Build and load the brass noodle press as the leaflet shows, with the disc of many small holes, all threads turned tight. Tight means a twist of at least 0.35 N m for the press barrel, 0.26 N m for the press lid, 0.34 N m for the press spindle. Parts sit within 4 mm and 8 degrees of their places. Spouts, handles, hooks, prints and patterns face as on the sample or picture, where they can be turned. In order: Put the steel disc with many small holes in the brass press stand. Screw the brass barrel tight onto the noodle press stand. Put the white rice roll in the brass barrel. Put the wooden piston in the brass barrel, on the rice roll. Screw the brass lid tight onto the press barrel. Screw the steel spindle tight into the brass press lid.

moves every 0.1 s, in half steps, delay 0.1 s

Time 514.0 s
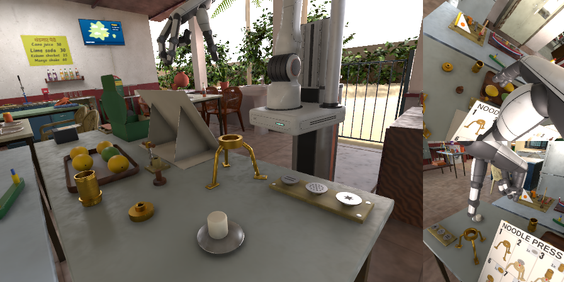C518 R482493435501600501412501453136t521484675i533648677m509649678r486557594l470555585e592419520

B520509501
B508504500
hold
hold
hold
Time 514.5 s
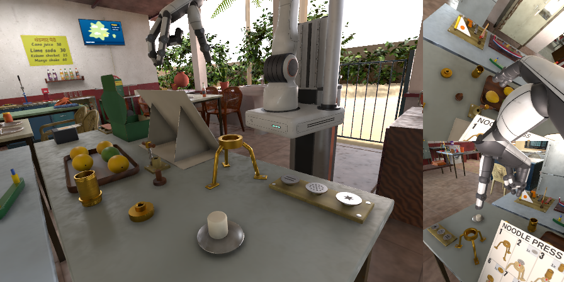C518 R478492429500600501412501453136t521484675i533648677m509649678r486557594l470555585e586419511

hold
hold
hold
R514512491t500503501i501497501m500497500
R532526478t500508502i501491501m500492500
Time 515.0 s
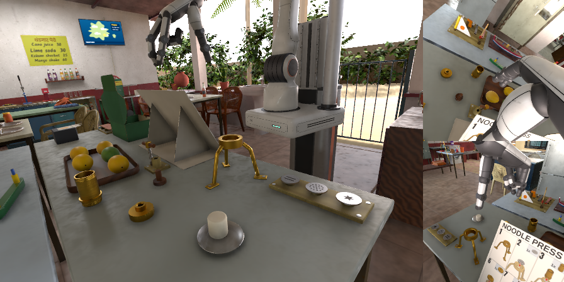C518 R478493429500600501412501453136t521484675i533648677m509649678r486557594l470555585e586419511

R554546460500502500500t500512501i500488500m500488500
R570560445t500512500i500491499m500488500
R580570438499502501500t500510499i500491499m500488500
R584574437t500510500i500488500m500488500
R589578435499502499500t500513500i500487500m500488500
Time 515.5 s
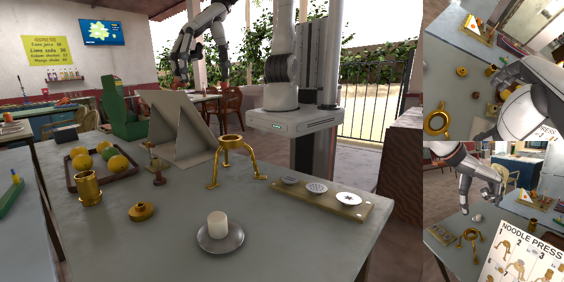C518 R495508415499600501411500454108t522502676i534630678m509631678r486557594l470555585e583420515

R586578435499504499500t500513500i500487500m500488500
R586578435t500511500i500495500m500489500
R586578435496502499500t500503500i500495500m500495500
R586580435496504499500t500503500i500497500m500497500
R584580437i500498500m500498500
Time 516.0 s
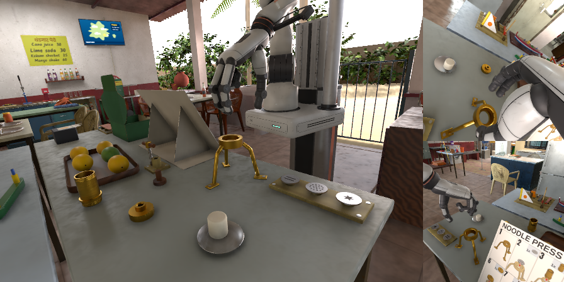C518 R519529398498600500410498457078t522516677i534615678m509615678r486557594l470555585e574418506

R582580437499502499500t500512499i500494500m500493499r500500497l500501497
R582580437497504497500t500501500i500499500m500499500r500499500l500500499
R582582439t500499500r500500501l500500501
R582584439499502499500
R576582442499502499500
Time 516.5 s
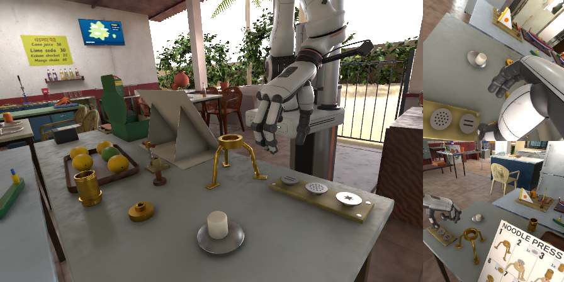C518 R542552380497600500409498459071t522520676i534613678m509613678r486557594l469555584e572420480

R564578450
R544564465497502497500
R526546481
R510522493
hold
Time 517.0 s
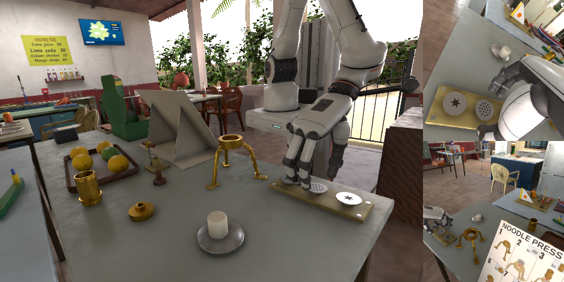C518 R556570370497600500408497461072t522520676i534613678m509613678r486557594l469556585e577429458

hold
hold
hold
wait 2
R499496504
hold
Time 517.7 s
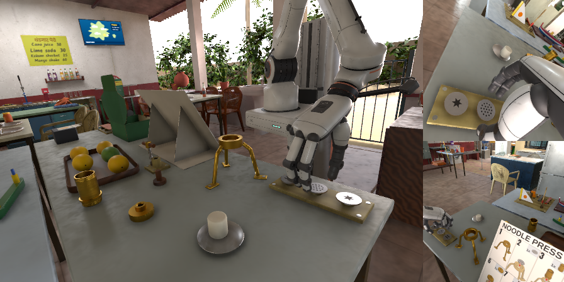C518 R555570370498600499408498461072t522520676i534613678m509613678r486557594l469556585e577429457

R499498501
hold
hold
R499508501499500501500t500505500i500495500m500495500
R497518500
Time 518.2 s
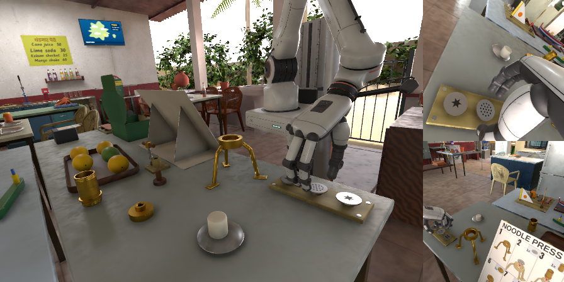C518 R555569370498600499408498461072t522520676i534613678m509613678r486557594l469556585e577429458

R497520497t500505500i500495500m500495500
R497516497t500504500i500495500m500495500
R499512501i500495500m500495500
R500510503t500503500i500495500m500495500
Rt500504500i500495500m500495500
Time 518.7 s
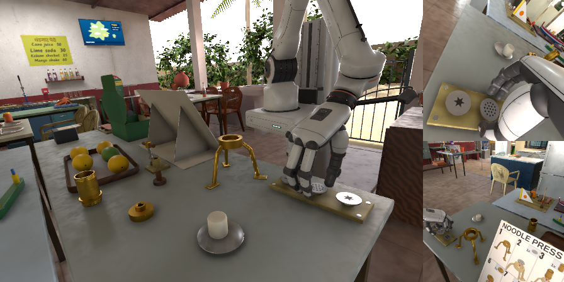C518 R555574369497600499408497461057t522527676i534605678m509605678r486557594l469556585e578431454

R499500501i500495500m500495500
Rt500504500i500495500m500495500
Rt500504500i500495500m500495500
Rt500504500i500495500m500495500
Rt499500500i500495500m501500500
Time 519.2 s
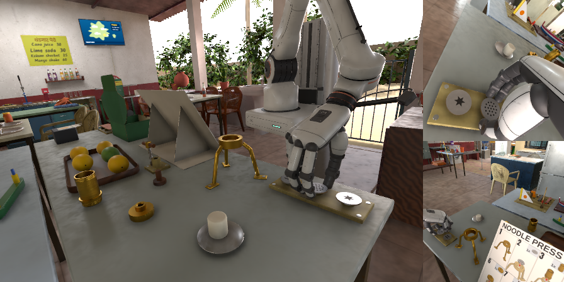C518 R555575369497600499408497461044t522531677i534596678m509596678r486557594l469556585e578432454

Ri500495500
Rt500505499i500499499m500498499r500500499l501500499
Rt501510499i499499499m499495499r500500496l501500497
R500500503t501513498i499497499m499494498l501501496
Rt501509499i500497500m500496499l501500498
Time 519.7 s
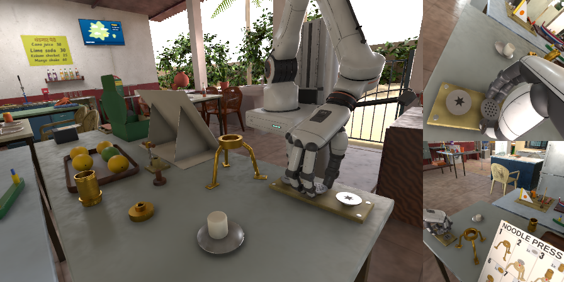C518 R555575369497600499408497461043t521531677i534594678m509596678r486557593l470556584e578432454

R499502501t500502500i500499500m500499500r500500501l500500501
Rt500498500i500500499m501501500r500500503l500500503
R499506501t500497500i500501500m500502500l500500502
R500510503t500496500i500502500m500502500
Rt500496500i500503500m500502500
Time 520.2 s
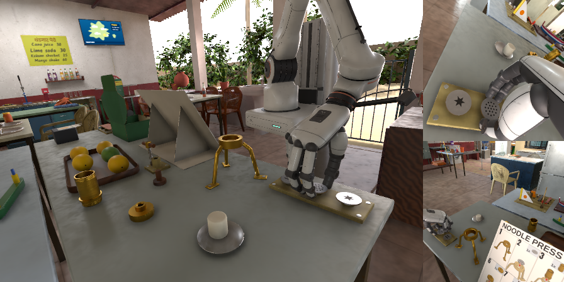C518 R555575369498600499408497461044t521531676i534595678m509597678r486557593l470556584e578432453

Rt500494501i500503500m500503500
R500508503t500493501
Rt500492501
Rt500500501i500497500m500496500r500500501l500500501
Rt500504501i500495500m500494500
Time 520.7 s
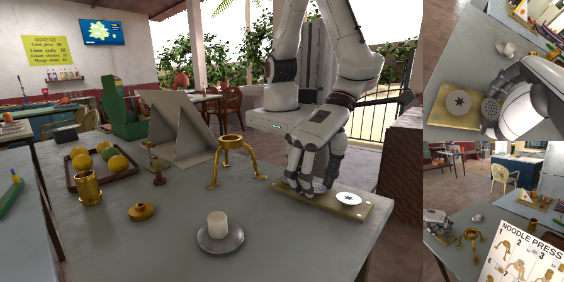C518 R555575369498600499408498461048t521531676i534598678m509601678r486557593l470556584e577432453

Ri500495500m500494500
Rt501499500i500495500m500499499
Rt501503499i499499499m500497498r500500499l501500499
Rt501507499i499498499m500496498r500500496l501500497
Rt501511499i499497499m500494499l501501496
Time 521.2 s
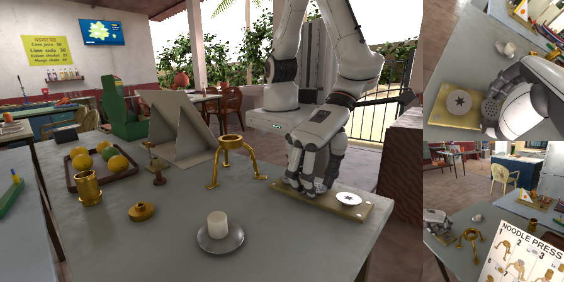C518 R555575369498600499408498461043t521532676i534595678m509597678r486557593l470556584e577432453

Rm500495499r500500496l501501496
Ri500496499r500500496l501501496
Rt501510498m500494498r500500496
Rr500501496l500501497
Ri499496499r500501496l500501497
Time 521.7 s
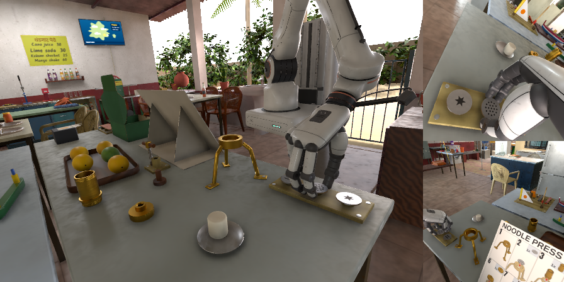C518 R555575369499600499408498461041t521533676i534594678m509596678r486557586l470557578e577432454

hold
Rr499501496l500501497
hold
Rt501508499i500497500m500496499
R497510503t500503500i500499500m500499500r500500501l500499501
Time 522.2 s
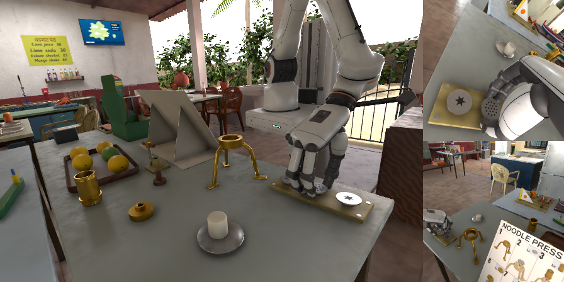C518 R555575369499600499408498461041t521533676i534594678m509596678r486558581l469559574e577432453

Rt500499500i500501500m500501500r501499502
R497514503t500499500m500501500
R499518504t500498500i500502500m500502500r500500501l501500501
R499518504t500497500i500503500m500502500
Rt501495501i500504500m500504500
Rt501494501
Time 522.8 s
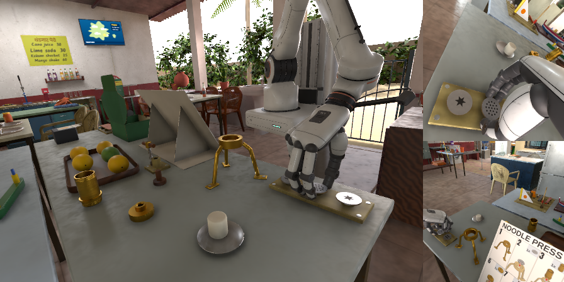C518 R555575369499600499408499461045t520532676i534597678m509598678r486558583l469558575e577432453

Rt501494501i500501500m500504500
Rt502499501i500497500m500498500r500499511l501497509
Rt502502501i500495500m500496500
Ri500495500
Rt501502501i500495500m500495500
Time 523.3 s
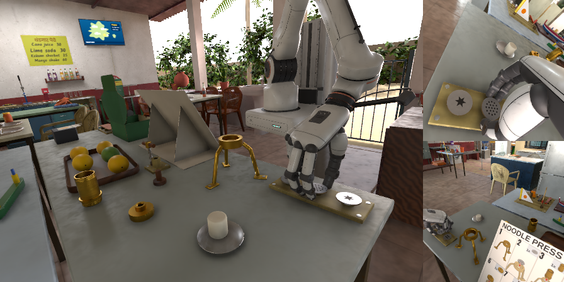C518 R555575369499600499408499461045t520531675i534597678m509599678r486556592l470555583e577432453

Rt501499501i499499500m500499500
Rt502503500i499498499m500498499r500501498l500501499
Rt502507500i499497499m500497499r500500496l500500496
Rt502508499i500496499r500500496l501500496
Rt502509499i500495499m500495499r500500496l501501496
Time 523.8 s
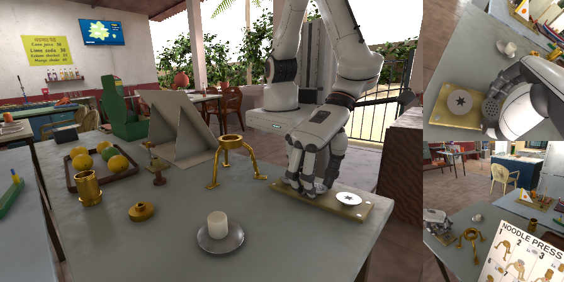C518 R555575369499600499408499460042t520532676i533595678m509597678r486557592l470556583e577432453

Rr500500496l501501496
Ri499495499r500500496
Rt502509499r499501496l500501497
Rr499501496l500501497
hold
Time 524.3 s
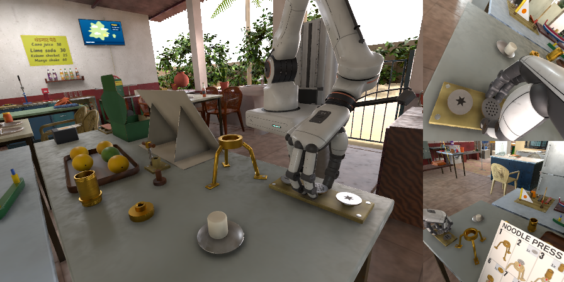C518 R555575369500600499408499460041t520533676i534594678m509597678r486557585l470557576e577432453

Rr500501497l500501497
hold
Rr500502498l500501498
R497514506
R497504506r499502498l500501499
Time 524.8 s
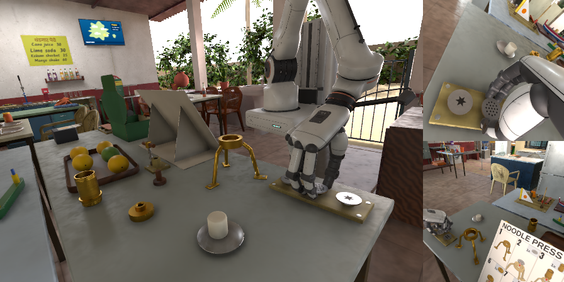C518 R555575369499600499408499460041t520533676i534594678m509597678r486559581l469559572e577432453

R497488506
R495460509
R488430513
R471408525500500503500
R455404540500500503500
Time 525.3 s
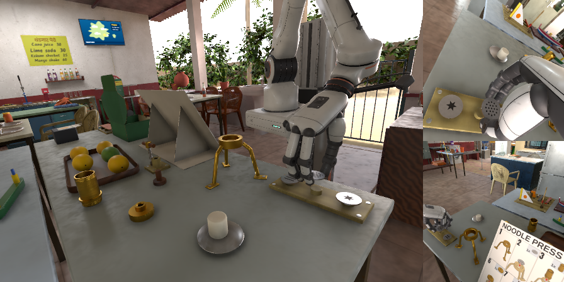C518 R553565371497600499408497461041t521533676i534594678m509596678r485560579l469560572e576428460

R437412553
R426424562
R419438566501500501500
R416450569
R409464574
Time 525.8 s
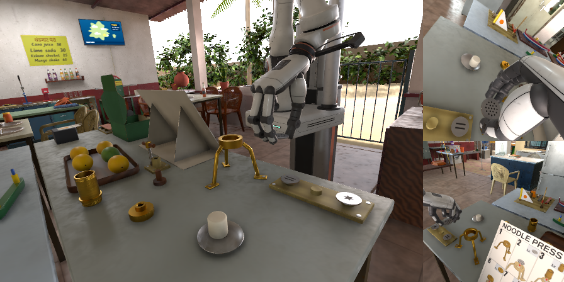C518 R534544386497600498408496460041t521533676i534594678m509596678r485560579l469560572e571419485

R406476574500502503500
R410490572
R419502566t500509499r500501500
R443516546
R467522524
